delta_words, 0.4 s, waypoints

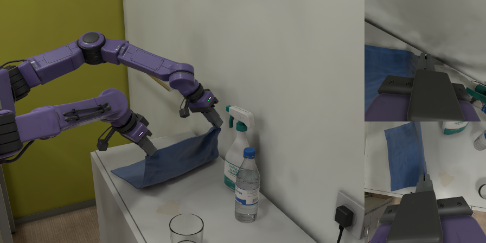R -102 563 1077, 43 82 38, 66 0 -75, 2. L 111 566 1270, 56 82 12, 62 -32 -71, 3. Camera 725, -1 40 92, 100 1 0

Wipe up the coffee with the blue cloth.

R left 6 down 1 away 6 tipaway 0 close 2 L left 6 down 1 away 4 tipaway 0 close 3
